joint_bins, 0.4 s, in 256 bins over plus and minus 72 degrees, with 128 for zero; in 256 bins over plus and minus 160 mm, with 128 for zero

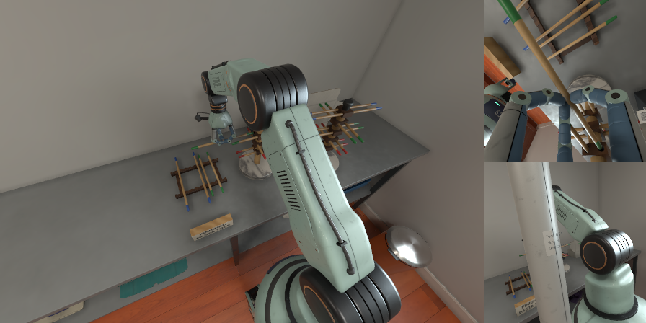R joints -4 44 67 1 74 63, 585 46 225, -16 1 -99, 51 -86 -9, 6, tips 0 -9 133, 15 8 133, -7 3 133. Torso joints 319. Base. Head -22 50. Camera 39 181 766, 59 -24 -77, -38 -93 0

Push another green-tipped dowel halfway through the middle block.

131 128 129 128 128 125 0 128 128 128 128 128 128 128 128 128 128 128 128 128 128 128
